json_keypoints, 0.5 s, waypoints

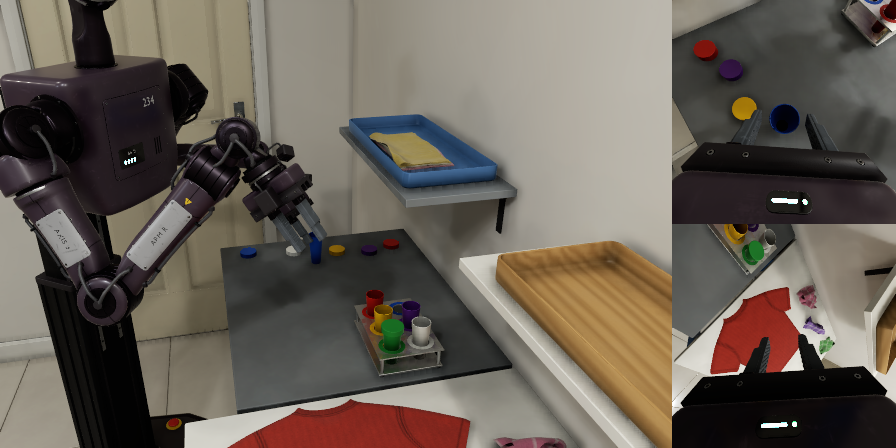R 539 -74 367, 59 2 -81, 81 3 59, 40. L 297 465 89, 62 -4 -78, -6 -100 0, 63. Base. Camera 917 -860 797, -35 84 -42, 92 38 -1
{"right": {"points": [468.1, -76.7, 463.8, 514.7, -75.1, 349.2, 563.3, -73.4, 384.8]}, "left": {"points": [222.3, 469.1, 182.8, 294.7, 423.0, 89.2, 299.6, 506.1, 89.0]}, "base": [0.0, 0.0, 0.000]}

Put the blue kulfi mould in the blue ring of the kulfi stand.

{"right": {"points": [468.1, -77.0, 463.8, 514.6, -75.3, 349.2, 563.3, -73.6, 384.9]}, "left": {"points": [226.0, 469.3, 174.7, 298.5, 424.8, 81.0, 303.2, 504.9, 80.9]}}
